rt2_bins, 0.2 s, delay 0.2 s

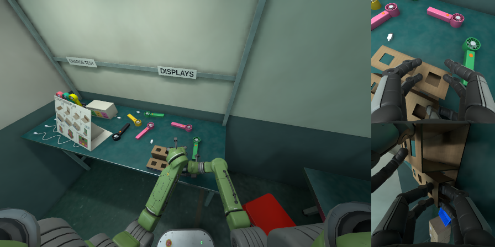R 445 42 44, 17 85 -49, -5 -49 -87, 0, tips 18 -5 145, 18 7 147, -18 8 148, -18 -5 145. L 545 46 99, 67 6 -74, 10 -100 0, 45, tips 18 30 147, 18 -31 147, -18 -31 147, -18 30 147. Base. Camera 108 -1 767, 71 -1 -70, -2 -100 0

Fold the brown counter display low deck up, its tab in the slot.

0 129 128 126 130 139 129 255 128 128 128 128 128 128 128 128 128 128 128 128 128 128 128 128 128 128 165 128 128 128 128 128 128 128 128 128 128 128 128 128 128 128
